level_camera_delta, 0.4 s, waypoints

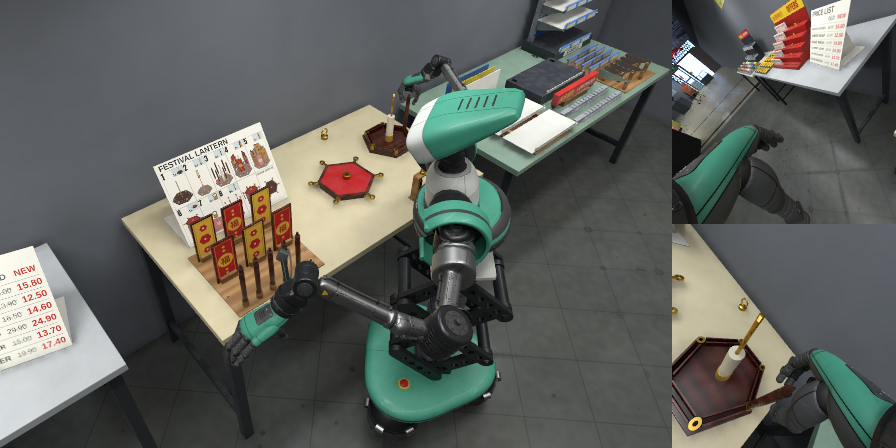R 339 1159 1960, -1 100 0, -88 -1 47, 30, tips 15 24 125, 24 69 125, 6 69 125, -10 40 66, -21 39 59. L -143 993 644, -1 100 0, 93 1 36, 96, tips 15 12 123, 21 -106 124, 4 -106 125, -13 -107 122, -28 -104 102. Base. Camera 1323, 2 69 72, 100 -3 0

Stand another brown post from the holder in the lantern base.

R491434471499499500501t500500500i500500500m500500500r500500500l500500499 L500500500
